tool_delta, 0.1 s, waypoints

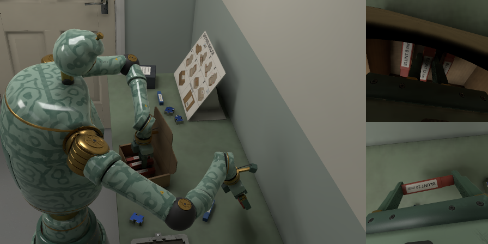R 302 1147 1039, 45 88 15, 33 -1 -94, 99. L -72 1217 1254, 0 100 -1, 40 0 -92, 20. Base. Camera 1245, 5 62 78, 100 -8 0

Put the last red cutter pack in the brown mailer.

R476491484498499503495 L501499504500500501495 B500500500
